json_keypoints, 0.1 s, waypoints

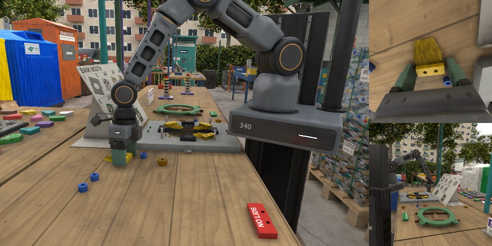R 401 -335 15, 1 -1 -100, -93 -36 0, 70. Base. Camera 884 152 302, -83 -49 -26, -52 85 3
{"arm": {"points": [399.7, -333.6, 134.9, 442.6, -318.7, 15.1, 359.0, -351.4, 14.7]}, "base": [0.0, 0.0, 0.000]}

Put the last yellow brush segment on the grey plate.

{"arm": {"points": [398.8, -332.8, 134.8, 430.4, -322.2, 15.0, 369.2, -346.3, 14.7]}}
